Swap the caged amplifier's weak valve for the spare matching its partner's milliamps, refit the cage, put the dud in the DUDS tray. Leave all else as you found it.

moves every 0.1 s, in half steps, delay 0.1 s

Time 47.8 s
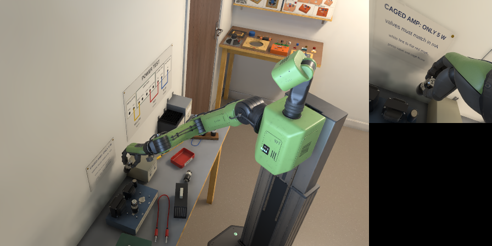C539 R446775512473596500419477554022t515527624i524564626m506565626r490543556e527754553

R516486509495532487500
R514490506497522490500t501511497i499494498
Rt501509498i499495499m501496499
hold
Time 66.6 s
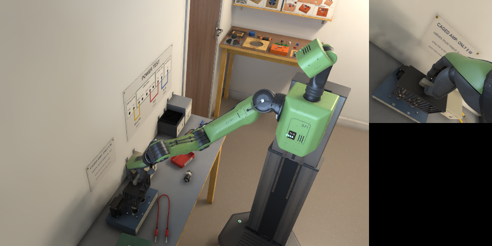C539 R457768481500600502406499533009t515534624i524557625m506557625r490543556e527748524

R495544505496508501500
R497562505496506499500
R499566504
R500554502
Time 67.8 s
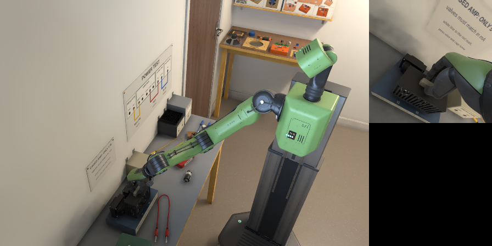C539 R456789482501600499406501535009t515534624i524557625m506557625r490543556e531753527

R500510502500500500500t503523491i498488496m500489495
R500518502t504532485i497483493m499484492
R500522502500498500500t504534484i496483493
R501528504t504535483
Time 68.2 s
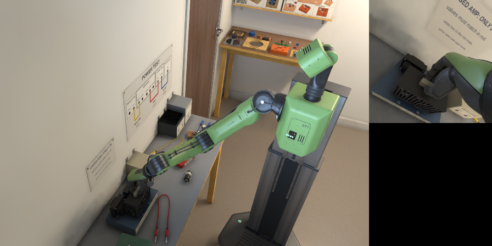C539 R457789482500600498406501535008t515533624i525556625m504556624r490543556e532753527

R501534506502498498500m502485492
R503538506
R501540508
R501542508501500496500
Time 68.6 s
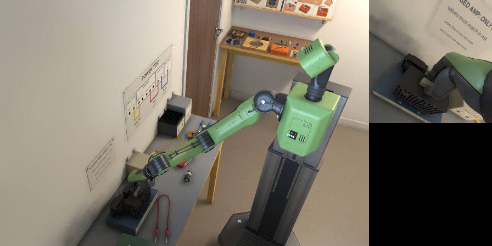C539 R457790481499600497406500533008t515534624i522557625m507556624r490543556e532754527

hold
hold
R499532508t504530487i499485494m498487494
R499520508503502495500t503527489i499487495m498489495
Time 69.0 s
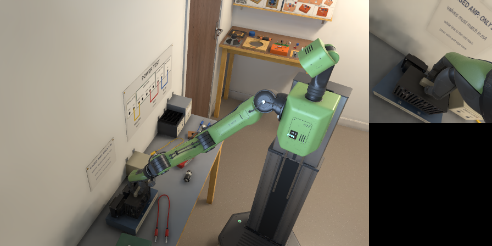C539 R457790482499600497406500533008t515534624i523557625m507556624r490543556e532754527

R497508507t503525490i499488495m498490495
R497500505502502498500t502523491i498489495
R497494505t502522492i498490496m499491496
R497492505500502500500
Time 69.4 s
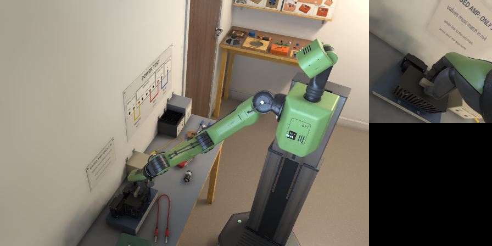C539 R457790482500600498406501535009t515533624i524557625m506556625r490543556e532754527

Rt502521492m499492496
R498492502i498491497
Rt502521493
hold
R500498502
hold
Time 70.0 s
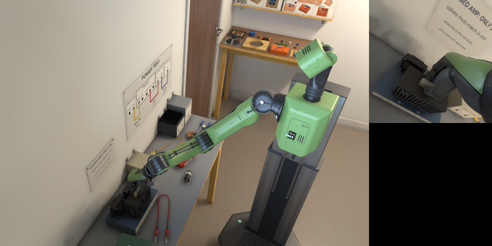C539 R457789482500600498406501535009t515533624i523557625m506557625r490543556e532754527

hold
R500498502
hold
R500498502
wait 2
Rt501519493
R500500502t500510497i499496498m500496498
Rt500499500i500501500m500501500
Rt500498500i500502500m500502500
Rt500497500i500503500m500503500
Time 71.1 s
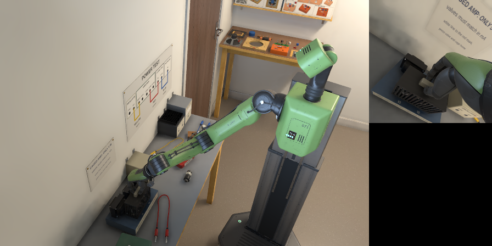C539 R457790482500600498406501535013t516531624i523559625m506558625r490543556e532754527

Rt500497500i500504500m500504500
Rt500493500i500509500m500509500r500499503
Rt500491500i500512500m500512500r500498506
Ri500510500m500510500r500498506
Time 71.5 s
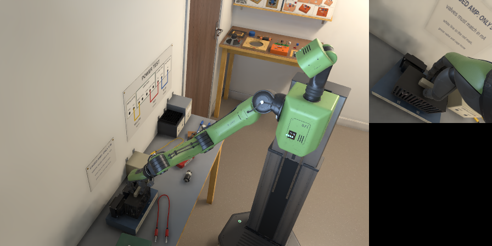C539 R457790482500600498406501535029t515524625i523568625m506568625r490541559e532754527

Rr500499506
hold
Rr500500503
hold
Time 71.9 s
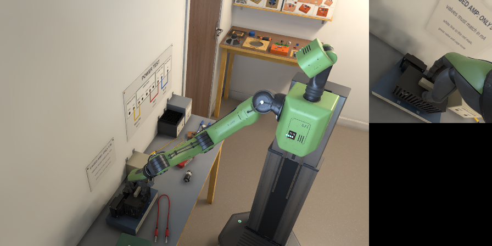C539 R457790482500600498406501535038t515520624i523573625m506573625r490540565e532754527

R500484500499500504500
R500460502497502509500
R513448518500504512500
R533450539503506516500
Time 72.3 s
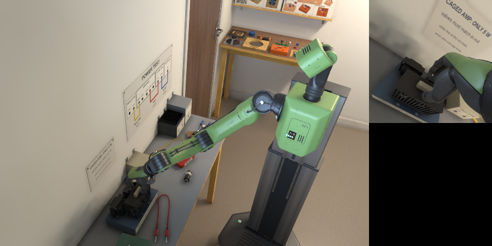C539 R457783483495600497407496537038t515520624i523573625m506573625r490540566e531753531

R555472562507506517500
R572500580511506516500
R583524584510504513500
R586540581510502511500
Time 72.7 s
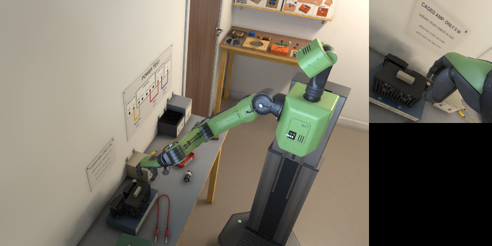C539 R471781499482598503410483539038t515520624i523573625m506573625r490540566e536753552

R589548577507498507500
R589552575
R589550575502496502500
R588548577500494498500
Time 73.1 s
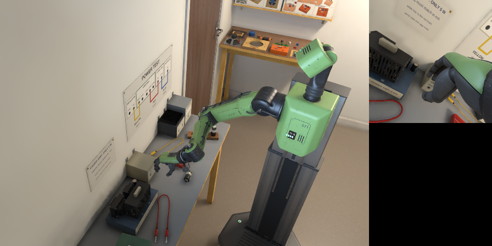C539 R489791515478597506410478537038t515520624i523573625m506573625r490540566e542745575

R586544579499494496500
R586538583499496494500
R584534582500496490500
R580532578502496486500
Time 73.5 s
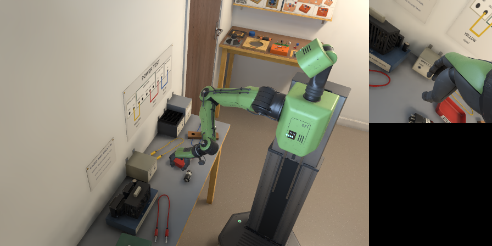C539 R507799532482598504407481533038t515520624i523573625m506573625r490540566e540725589

R570526568502498486500
R555520552502500488500
R535514531503502491500
R516508514
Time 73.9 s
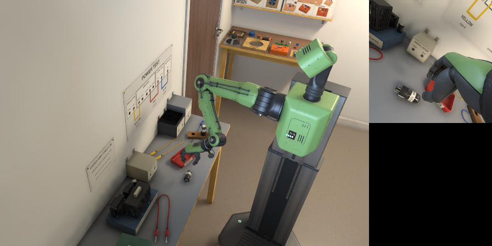C539 R519803543490599505406489532038t515520624i523573625m506573625r490540566e534711589

R505502505500500498500
hold
hold
R500504498
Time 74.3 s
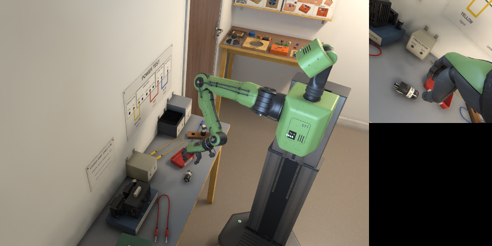C539 R520803544491599505406490532038t515520624i523573625m506573625r490540566e533711588

R499512494499498496500
R496522490497494494500
R491534483496492490500
R488546478496490490500
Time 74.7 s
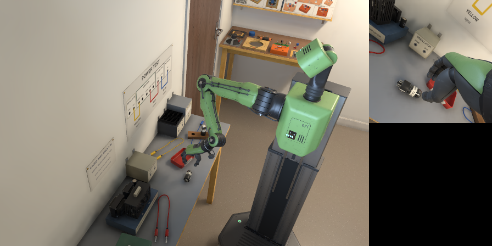C539 R519808542495600503404494529038t515520624i523573625m506573625r490540566e540717592

R489552480494498491500
R493552485495504493500
R497544492497506494500
R497536496499506496500
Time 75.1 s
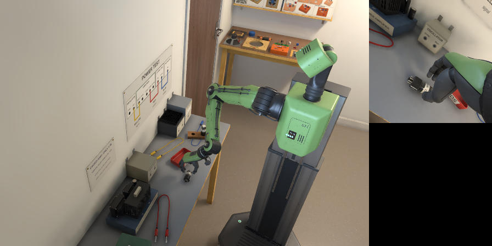C539 R518819539501600500404501530038t515520624i523573625m506573625r490540566e554733595

R498528498499504496500
R498524500
R500514500
R500504500500502500500
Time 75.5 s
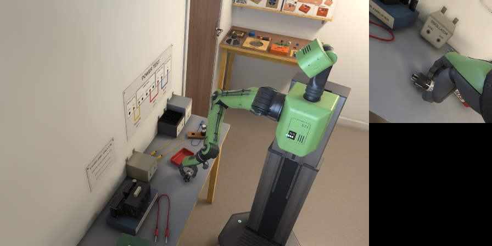C539 R517824538503600500405503531038t515520624i523573625m506573625r490540566e558739594

hold
R500500500500500500500
hold
Rt500505500i500496500m500496500
Ri500495500
